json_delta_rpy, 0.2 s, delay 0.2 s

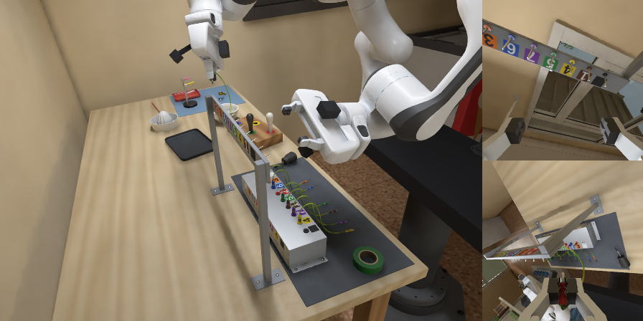R 764 -81 341, 9 51 -86, -32 -80 -51, 8. L 630 179 284, 97 12 20, -4 93 -38, 80. Camera 859 750 586, -15 -83 -53, -97 23 -9

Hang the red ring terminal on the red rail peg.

{"right": {"position": {"x": -13.9, "y": 11.7, "z": -31.0}, "rotation": {"roll": -5.6, "pitch": -4.1, "yaw": 3.6}, "grip": 0.00}, "left": {"position": {"x": -0.1, "y": 0.6, "z": 0.2}}}
